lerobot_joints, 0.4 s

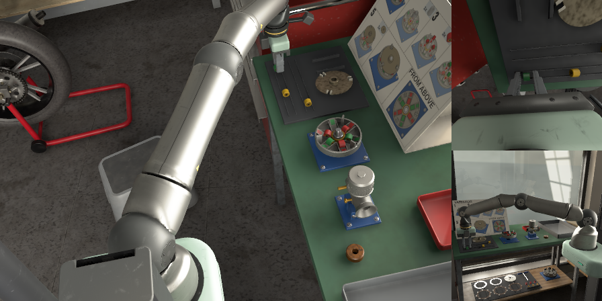R joints 31 72 4 37 -4 70 60, 668 -363 23, 0 0 -100, -100 -2 0, 25. Torso joints 492. Base. Camera -432 -190 1042, 63 2 -78, -14 -98 -14
{"j1.pos": 31.5, "j2.pos": 72.5, "j3.pos": 4.5, "j4.pos": 37.4, "j5.pos": -4.3, "j6.pos": 70.2, "j7.pos": 60.4, "grip.pos": 22, "t1.pos": 492.0, "forward.pos": 0.0, "left.pos": 0.0, "turn_left.pos": 0.0}

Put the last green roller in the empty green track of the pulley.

{"j1.pos": 31.5, "j2.pos": 72.5, "j3.pos": 4.5, "j4.pos": 37.4, "j5.pos": -4.3, "j6.pos": 70.2, "j7.pos": 60.4, "grip.pos": 0, "t1.pos": 492.0, "forward.pos": 0.0, "left.pos": -0.1, "turn_left.pos": 0.0}
